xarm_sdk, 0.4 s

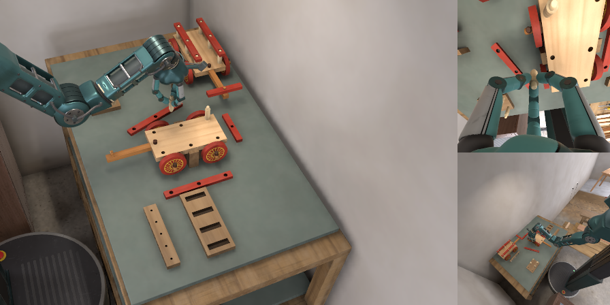R 569 92 959, 0 0 -100, -67 -75 0, 10, tips 0 -14 152, 12 7 152, -11 6 152. Base. Camera 235 -985 2040, 29 58 -76, 92 -37 7
arm.set_servo_cartesian([568.6, 92.5, 958.8, 179.9, -0.1, -41.8])
arm.set_gripper_position(60)
arm.move_thumb(0.0, -13.6, 151.7)
arm.move_index(12.1, 7.0, 151.8)
arm.move_middle(-11.2, 6.5, 151.9)
base.move(0.0, 0.0, 0.0)

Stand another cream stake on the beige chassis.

arm.set_servo_cartesian([634.4, 7.8, 958.2, 180.0, -0.7, -52.8])
arm.set_gripper_position(0)
arm.move_thumb(0.0, -4.3, 147.1)
arm.move_index(0.2, 0.0, 144.8)
arm.move_middle(1.7, -0.5, 144.8)
